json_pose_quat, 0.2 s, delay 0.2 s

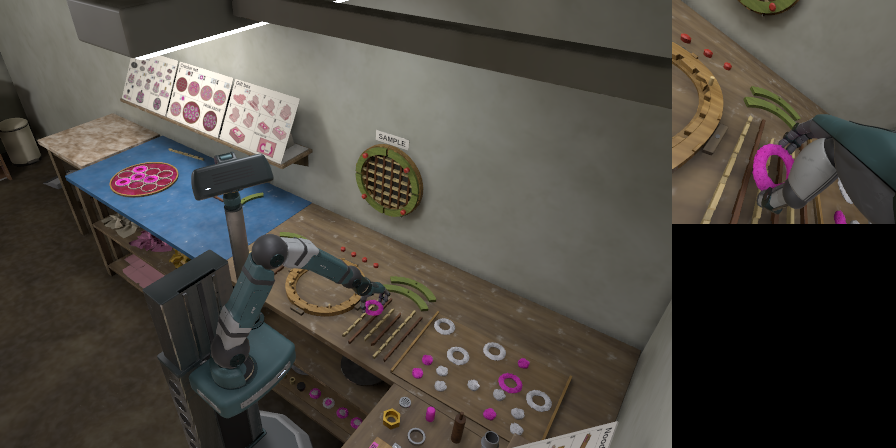R 201 527 100, 0 0 -100, 29 96 0, 66, tips 15 6 124, 24 86 125, 7 87 125. Base. Camera 934 -512 1393, -53 61 -59, 76 65 -1
{"arm": {"position": [0.201, 0.527, 0.100], "rotation": [0.002, -0.145, -0.989, 0.002], "gripper": 0.066, "thumb": [0.015, 0.006, 0.124], "index": [0.024, 0.086, 0.125], "middle": [0.007, 0.087, 0.125]}, "base": [0.000, 0.000, 0.000]}

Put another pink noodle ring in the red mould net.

{"arm": {"rotation": [0.001, -0.145, -0.989, 0.002], "gripper": 0.051, "thumb": [0.016, 0.017, 0.124], "index": [0.024, 0.080, 0.125], "middle": [0.007, 0.084, 0.125]}, "base": [-0.074, 0.000, 0.004]}
